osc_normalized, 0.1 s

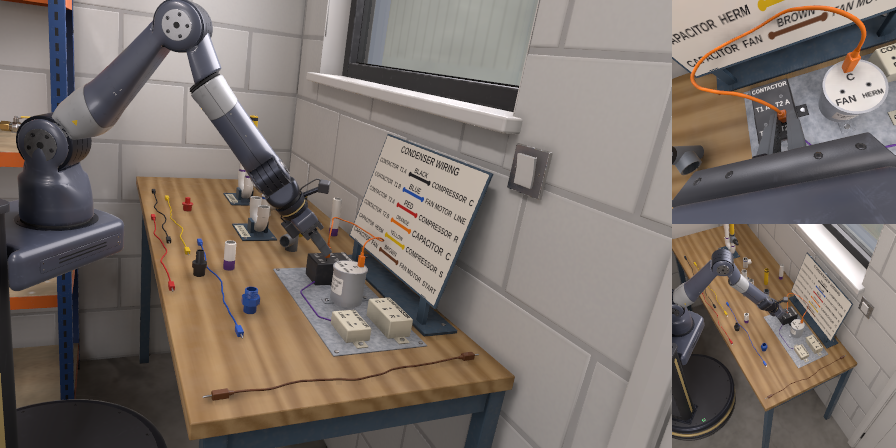R 319 -530 89, 45 -47 -76, -73 -69 0, 11. Base. Camera -786 -927 517, 90 31 -30, 36 -93 12

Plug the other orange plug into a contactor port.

[-0.001, -0.001, -0.020, 0.000, 0.000, 0.000, 1.00, 0.000, 0.000, 0.000]
